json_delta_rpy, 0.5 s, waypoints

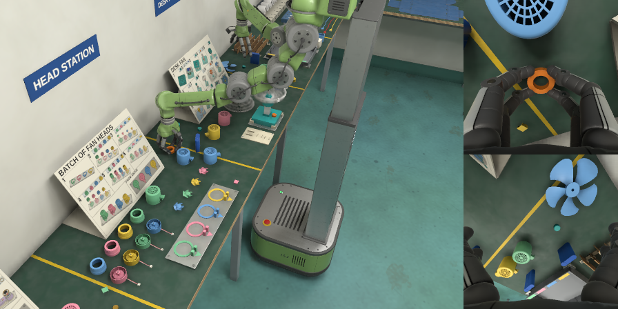R 553 -436 145, 0 0 -100, 70 -71 0, 126, tips 18 -97 130, 18 97 132, -18 97 132, -18 -97 132. L 565 360 15, 0 0 -100, 49 87 0, 16, tips 20 16 145, 18 -16 145, -18 -17 145, -18 18 145. Base. Camera -223 1602 1197, 28 -71 -64, -92 -39 3

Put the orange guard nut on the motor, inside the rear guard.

{"right": {"position": {"x": 0.1, "y": 0.1, "z": -0.1}, "thumb": {"thumb_x": -0.1, "thumb_y": 0.1, "thumb_z": 0.0}, "index": {"index_x": 0.0, "index_y": 0.3, "index_z": -0.1}, "middle": {"middle_x": 0.0, "middle_y": 0.9, "middle_z": 0.3}, "ring": {"ring_x": 0.0, "ring_y": -0.7, "ring_z": 0.1}}, "left": {"position": {"x": -5.8, "y": -18.5, "z": 59.9}, "rotation": {"roll": 0.1, "pitch": 0.0, "yaw": 8.6}, "grip": 0.01, "thumb": {"thumb_x": -1.4, "thumb_y": -19.0, "thumb_z": -8.8}, "index": {"index_x": 0.0, "index_y": 27.7, "index_z": -13.5}, "middle": {"middle_x": 0.0, "middle_y": 28.4, "middle_z": -14.4}, "ring": {"ring_x": 0.0, "ring_y": -29.3, "ring_z": -14.6}}, "base": {"forward": -0.4, "left": -0.5, "turn_left": 0.0}}
